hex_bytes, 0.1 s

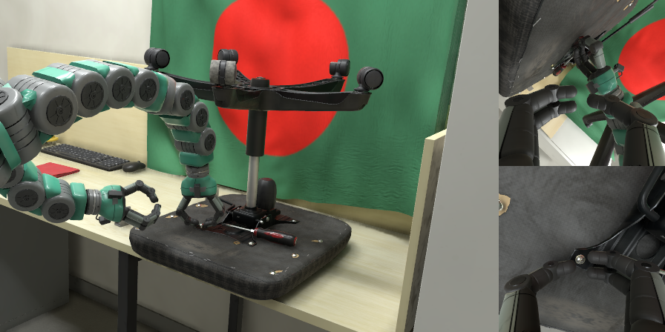R -90 518 1354, 11 99 9, 99 -11 -2, 14, tips 0 -16 129, 12 16 131, -12 13 130. L -193 434 1261, 89 13 44, -27 -63 73, 12, tips 0 15 129, 12 -14 130, -12 -14 130. Camera 591, 2 25 97, 100 -7 0

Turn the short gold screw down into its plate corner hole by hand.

8058168058067EF52CE3C8008008008008008008008008007FF7FF800800800800E6B800800800800800800800800800
